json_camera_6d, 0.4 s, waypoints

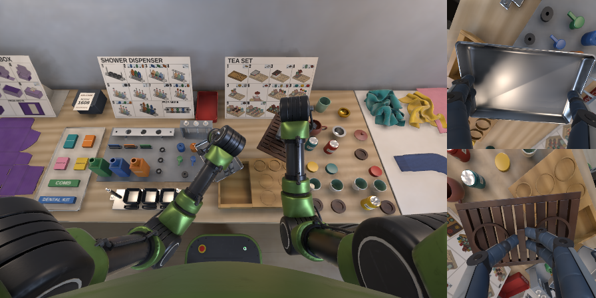R 231 -58 797, 0 47 88, -50 76 -41, 6, tips 0 -11 144, 12 12 146, -12 12 146. L -19 27 835, 0 47 88, -51 -76 40, 126, tips 0 84 141, 12 -81 143, -12 -81 143. Base. Head 0 62. Camera 1694, 0 -47 -88
{"right": {"position": [0.231, -0.058, 0.797], "rotation": [0.867, 0.441, -0.233, -0.499, 0.765, -0.407], "gripper": 0.006, "thumb": [0.000, -0.011, 0.144], "index": [0.012, 0.012, 0.146], "middle": [-0.012, 0.012, 0.146]}, "left": {"position": [-0.019, 0.027, 0.835], "rotation": [-0.863, 0.446, -0.237, -0.505, -0.764, 0.401], "gripper": 0.126, "thumb": [0.000, 0.084, 0.141], "index": [0.012, -0.081, 0.143], "middle": [-0.012, -0.081, 0.143]}, "base": [0.000, 0.000, 0.000], "head": [-0.001, 1.082]}

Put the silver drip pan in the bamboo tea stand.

{"right": {"position": [0.228, -0.058, 0.796], "rotation": [0.867, 0.440, -0.234, -0.498, 0.766, -0.406], "gripper": 0.000, "thumb": [0.000, 0.007, 0.135], "index": [0.012, -0.006, 0.137], "middle": [-0.012, -0.006, 0.137]}, "left": {"position": [-0.016, 0.033, 0.837], "rotation": [-0.880, 0.419, -0.224, -0.475, -0.779, 0.410], "gripper": 0.126, "thumb": [0.000, 0.104, 0.126], "index": [0.012, -0.098, 0.132], "middle": [-0.012, -0.098, 0.132]}, "base": [0.000, 0.000, 0.000], "head": [-0.002, 1.081]}
